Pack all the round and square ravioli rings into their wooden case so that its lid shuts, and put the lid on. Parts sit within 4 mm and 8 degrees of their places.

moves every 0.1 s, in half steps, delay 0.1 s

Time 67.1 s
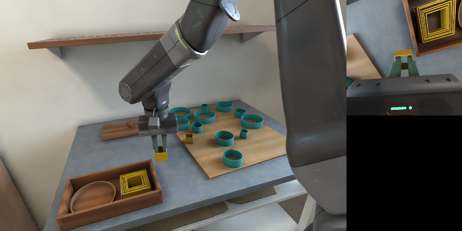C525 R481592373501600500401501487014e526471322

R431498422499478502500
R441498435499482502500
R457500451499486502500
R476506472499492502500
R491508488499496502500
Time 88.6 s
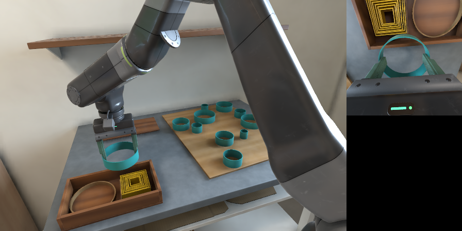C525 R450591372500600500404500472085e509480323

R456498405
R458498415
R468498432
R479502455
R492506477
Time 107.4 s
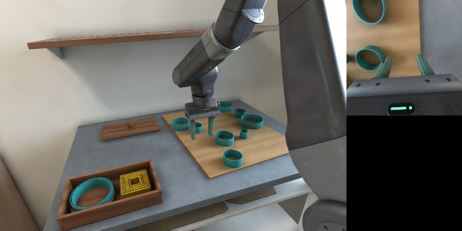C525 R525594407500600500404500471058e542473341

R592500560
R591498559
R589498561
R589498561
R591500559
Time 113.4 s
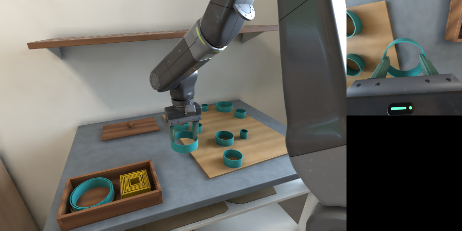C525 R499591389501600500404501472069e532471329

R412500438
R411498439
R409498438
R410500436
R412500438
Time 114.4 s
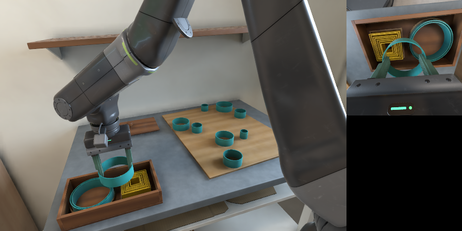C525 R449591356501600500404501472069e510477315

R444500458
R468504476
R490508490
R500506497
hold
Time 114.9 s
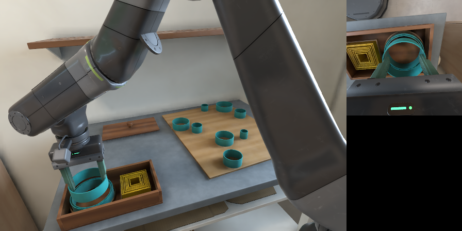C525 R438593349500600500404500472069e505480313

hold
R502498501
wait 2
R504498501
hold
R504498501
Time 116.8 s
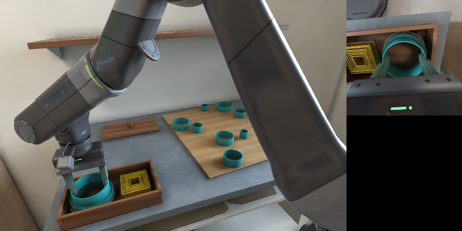C525 R438598349500600500404500471069e502482314

R501524498
R501522498
R503516500
R502508501
hold
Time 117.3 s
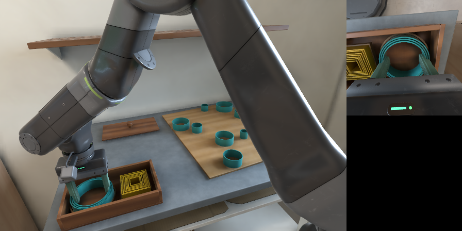C525 R439604349500600500404500471068e499484315

hold
R501500498500500500490
R501500498500500500490
R503500500500500500490
R503500500500500500490
R503498500500500500492
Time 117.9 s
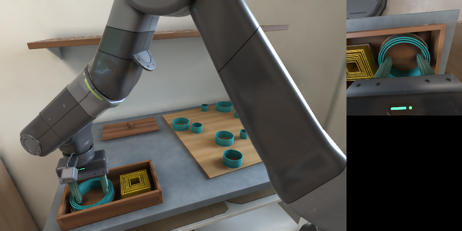C525 R438604349500600500404500471058e499484315

hold
hold
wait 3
R500496500
R500482500
R503468500
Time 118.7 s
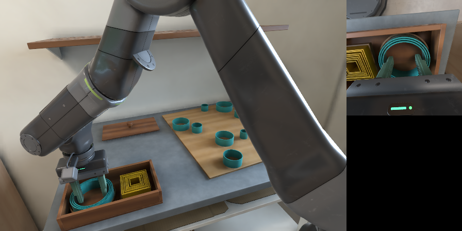C525 R438604349500600500404500471050e500484315

R508454506
R518452516
R534466538
R552488558502502501500
R564498575
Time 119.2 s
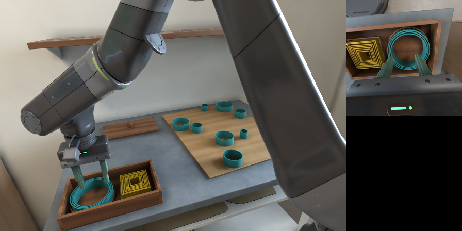C525 R444594355500600500404500472050e508479317

R572498581
R576498583501502498500
R576498583503502500500
R573498583
R573498583
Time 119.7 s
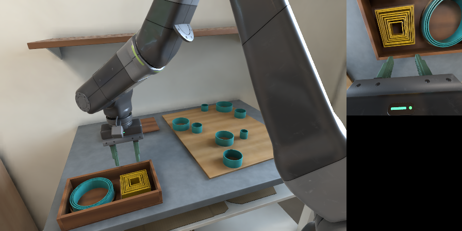C525 R463594377499600501404500473050e516477327

R574500582503502500500
R574500582
R576498583
R576498583503502500500
R574498582
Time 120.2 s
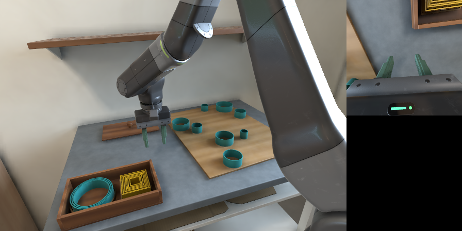C525 R483594400499600502403500474050e523478339

R573498583
R573498583503502500500
R574498582
R574498582
R574498582503502500500
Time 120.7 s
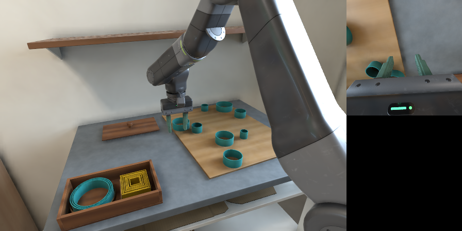C525 R503594423499600503403500475050e530482351

R573498583
R572498581
R573500583502502501500
R574500582
R574498582503502500500
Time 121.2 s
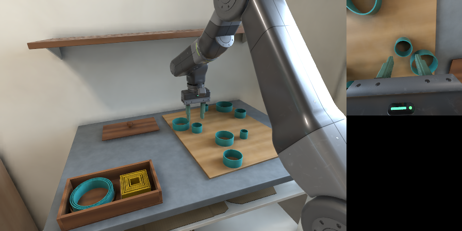C525 R523594446499600504403500477050e538490366

R571498582
R571498582503502500500
R571498582
R572498581
R572500581503502500500
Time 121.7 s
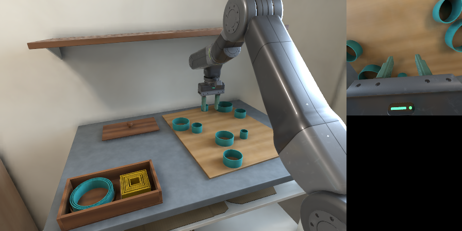C525 R543594468499600505402500478050e547503380

R571500582
R569498578
R560500567
R545504550502502501500
R524508528
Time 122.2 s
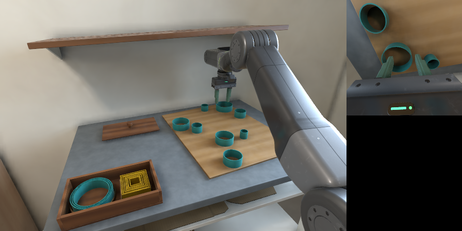C525 R561594489499600506402500479050e555524394

R510510510
R500506500
hold
hold
hold
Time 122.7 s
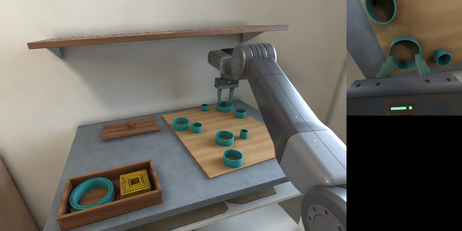C525 R563596492498600506402500480050e556527396

R500498497
hold
R498498496
R496498495
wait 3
R500506497
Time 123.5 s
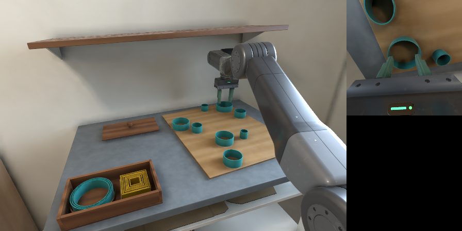C525 R563596491498600506402500480050e555526395

R500516497
R500524497
R500526497
R500522497
R500516497
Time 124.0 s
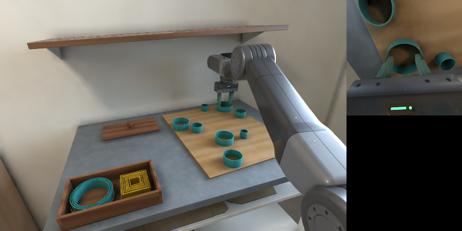C525 R563602491498600506402500480050e555528396

hold
hold
hold
R498498499501500498512
hold
R500498497
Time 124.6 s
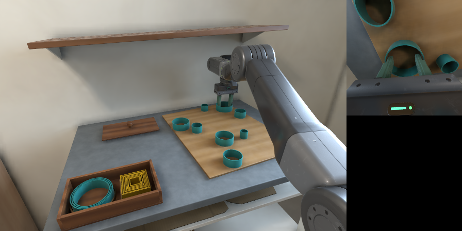C525 R563603491499600507402500480050e555528396

hold
hold
hold
R500490497
R500476497
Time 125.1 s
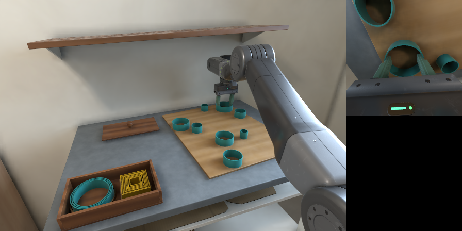C525 R563603491499600507402500480060e555527396

R498456496
R493442492
R481448479
R465470457
R447488436500498500500
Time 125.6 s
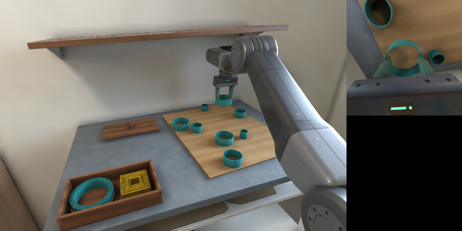C525 R559592487499600507402500480060e553517391

R434496421
R427498414
R426496411
R428498412499498502500
R428498415
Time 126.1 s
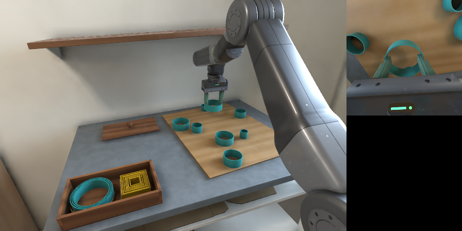C525 R540592465499600507402500478060e545497375

R428498415500498500500
R427498414
R427498414
R427498414
R428498415499498502500
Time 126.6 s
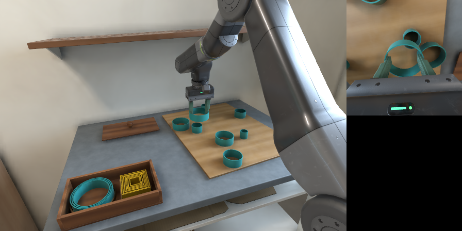C525 R519592442499600508403500478060e536485359

R430498413
R430498413498498499500
R427498414
R427498414499498502500
R430498413
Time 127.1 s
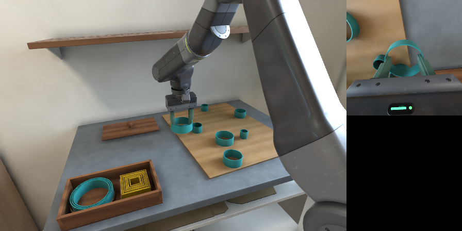C525 R499592419499600507403500476060e529479345

R431498415500498500500
R428498415500498500500
R428500415
R430500413499498502500
R430498413
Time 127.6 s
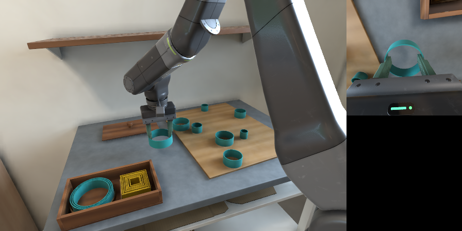C525 R479592396499600507403501474060e523476333

R430498413
R431498415
R430498416499498502500
R428498415
R430500413500498500500
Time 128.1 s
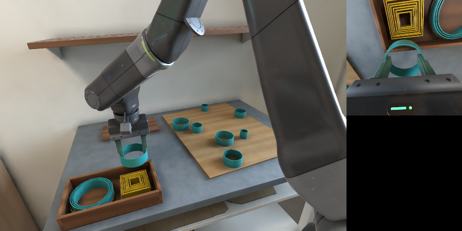C525 R459592373498600507404500473060e515476322

R431500415
R430498416499498502500
R435498423
R447498436
R465502457
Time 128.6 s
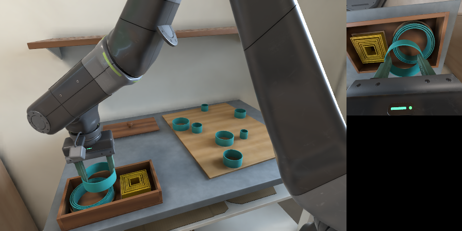C525 R441592352498600507404500472060e507478312

R482506477
R496508492
R501504498
hold
hold
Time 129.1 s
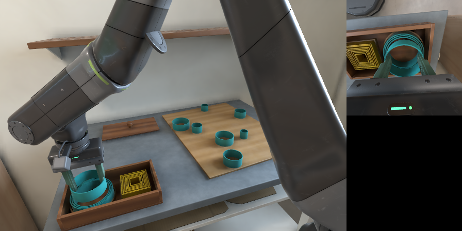C525 R438593349498600507404500472060e506479311

hold
hold
R505498504
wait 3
R501504498
R501508498
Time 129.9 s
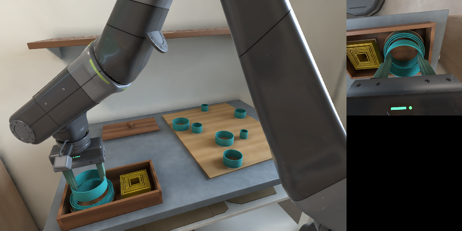C525 R438594349498600507404500472060e506479311

R503510500
R503510500
R502510501
R500508500
R503512500
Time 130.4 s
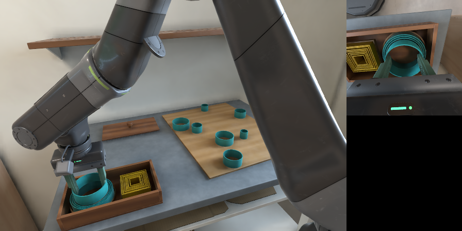C525 R438597349498600507404500472060e504480312

R503518500
R503522500
R503524500
R503522500
R501516498
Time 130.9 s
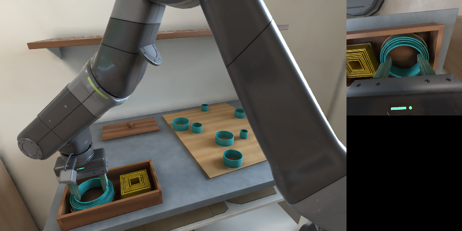C525 R439603349498600507404500472060e501483313

R501508498
R503502500
hold
hold
R502500501500498500490
R502500501500498500490
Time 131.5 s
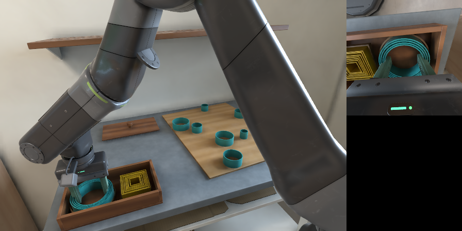C525 R438604349498600507404500471060e500483313

R503500500500500500490
hold
R501500498500500500491
R500498500
hold
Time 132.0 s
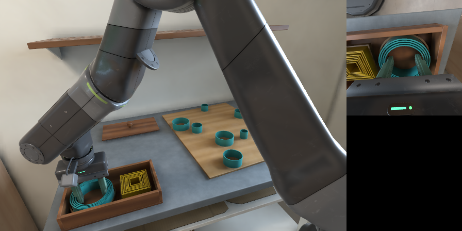C525 R438604349498600507404500471041e500483313

hold
R503490500
R503474500
R505460504
R509452512
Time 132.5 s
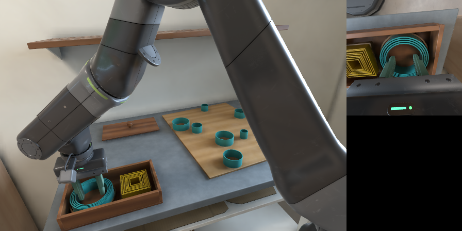C525 R439599349498600507404500471041e503481312

R522458531
R538478556
R550492577498500499500
R558498587
R561500592497500500500
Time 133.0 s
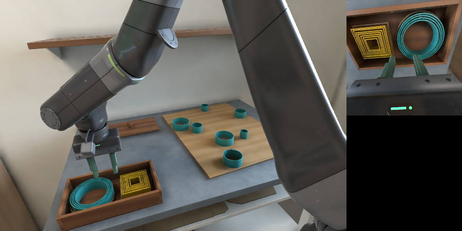C525 R449594365499600506404500471041e509478319

R563500593
R563498593
R561498592498500499500
R561498592
R563498593
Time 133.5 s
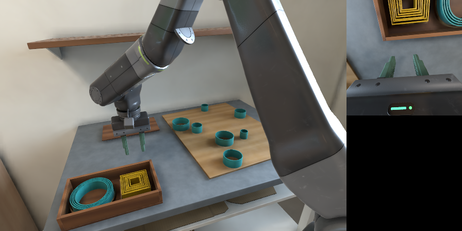C525 R466594391499600503404500471041e515480333

R563498593500500497500
R561498592
R561498592500500500500
R564498592500502500500
R564498592498500499500
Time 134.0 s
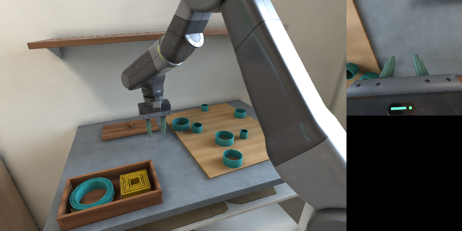C525 R483594417499600502404500472041e520484347

R561498592498500499500
R561498592
R562498591500500500500
R557500581
R545502568498500499500
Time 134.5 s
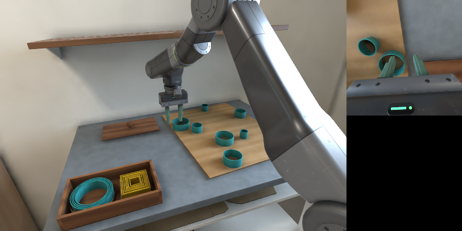C525 R499594441500600500404500471041e526492363

R530506544
R516510522
R506508505
hold
R501500498
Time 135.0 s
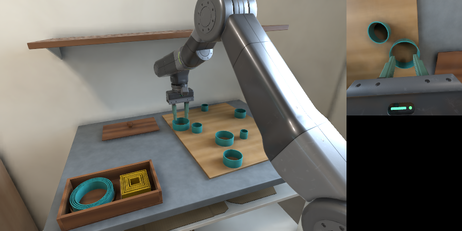C525 R503596448500600500404500471041e527496368

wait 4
R500500497
hold
R500498497
hold
hold
R502508497
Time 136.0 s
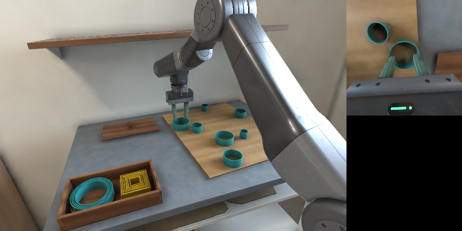C525 R503596448500600500404500471041e527496368

R502516497
R501524498
R501526498
R501522498
R501516498
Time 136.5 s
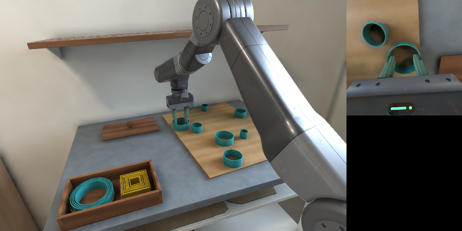C525 R503602447500600500404500471041e526499369

R501508498
hold
hold
R501498498500500500513
hold
hold
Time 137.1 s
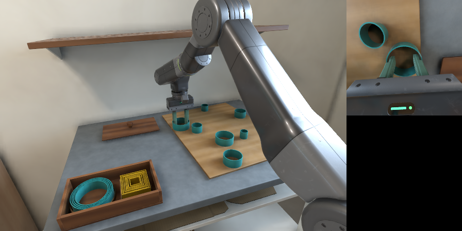C525 R503603447500600500404500471053e526499370

hold
R501490498
R501474498
R501456496
R496444492
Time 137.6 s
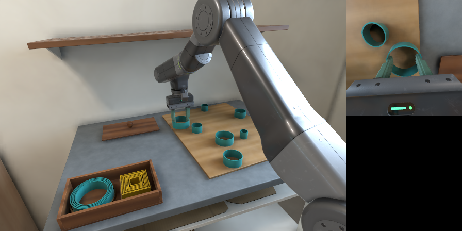C525 R503598447500600500404500471052e526497368

R486450475
R470472450
R455490427
R445496412
R443498406
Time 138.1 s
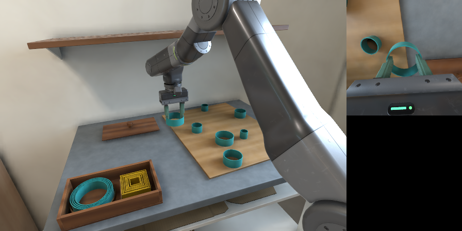C525 R493592433500600500404500471052e524489357

R441498405
R440498403
R440498403
R441500405
R441498405
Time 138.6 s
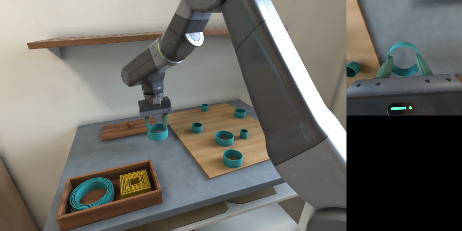C525 R476592407501600500404501471052e518482342

R441498405
R442498403
R442498403
R441498405
R441498405
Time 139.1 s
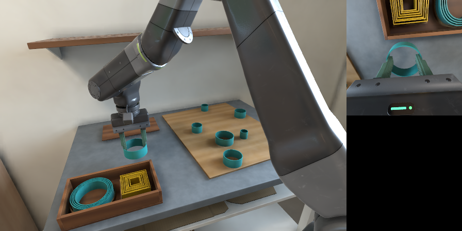C525 R459592381501600500404501471052e513479328

R441500405
R441498405
R441498405
R447498414
R456500428
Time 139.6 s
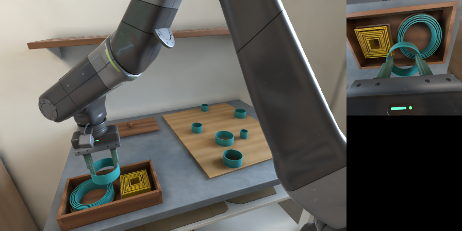C525 R443592356501600500404501471052e507479316

R471502449
R486506472
R496506492
R500504500
hold
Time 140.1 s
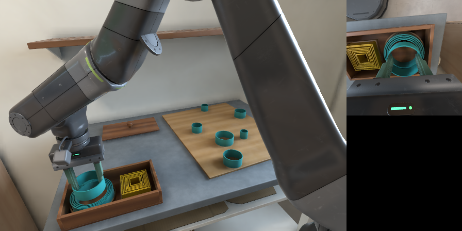C525 R438593349500600500404500471052e504480313

hold
R503498500
hold
hold
R504498501
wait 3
R500502500
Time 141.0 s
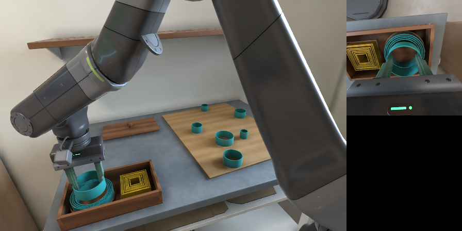C525 R439593349500600500404500471052e505480313

R500508500
R503510500
R503510500
R503510500
R503510500
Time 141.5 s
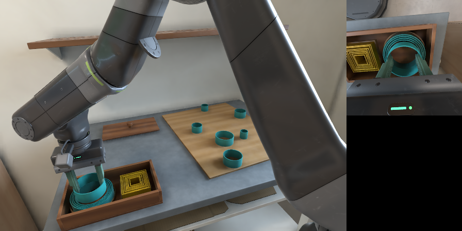C525 R438596349500600500404500471052e503481314

R503512500
R503516500
R503522500
R501524498
R500522500
